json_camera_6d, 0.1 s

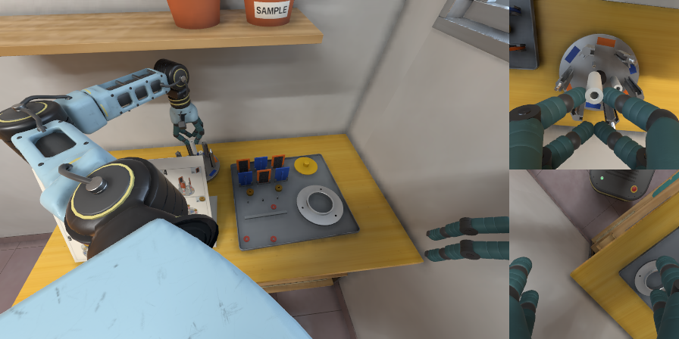R 331 140 282, 0 64 76, -85 -41 34, 112, tips 19 -66 131, 19 66 131, -19 66 131, -19 -66 131. L -221 -111 705, 0 64 77, -98 15 -13, 11, tips 19 14 131, 19 -14 131, -19 -7 128, -19 7 129. Base. Head 49 50. Camera 1467, 0 -64 -77
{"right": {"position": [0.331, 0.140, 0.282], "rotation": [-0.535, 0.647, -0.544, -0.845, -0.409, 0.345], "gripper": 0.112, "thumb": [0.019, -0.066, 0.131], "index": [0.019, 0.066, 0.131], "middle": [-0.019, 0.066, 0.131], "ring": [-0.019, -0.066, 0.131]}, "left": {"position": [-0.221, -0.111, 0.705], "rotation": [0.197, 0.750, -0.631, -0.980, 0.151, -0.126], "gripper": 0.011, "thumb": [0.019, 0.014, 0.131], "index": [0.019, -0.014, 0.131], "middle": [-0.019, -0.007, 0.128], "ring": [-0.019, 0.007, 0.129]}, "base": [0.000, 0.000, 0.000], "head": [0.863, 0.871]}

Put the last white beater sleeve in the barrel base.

{"right": {"position": [0.331, 0.140, 0.282], "rotation": [-0.535, 0.647, -0.544, -0.845, -0.409, 0.345], "gripper": 0.112, "thumb": [0.019, -0.066, 0.131], "index": [0.019, 0.066, 0.131], "middle": [-0.019, 0.066, 0.131], "ring": [-0.019, -0.066, 0.131]}, "left": {"position": [-0.221, -0.111, 0.707], "rotation": [0.197, 0.751, -0.631, -0.980, 0.150, -0.127], "gripper": 0.000, "thumb": [0.019, 0.010, 0.130], "index": [0.019, -0.008, 0.129], "middle": [-0.019, -0.007, 0.129], "ring": [-0.019, 0.007, 0.128]}, "base": [0.000, 0.000, 0.000], "head": [0.860, 0.870]}
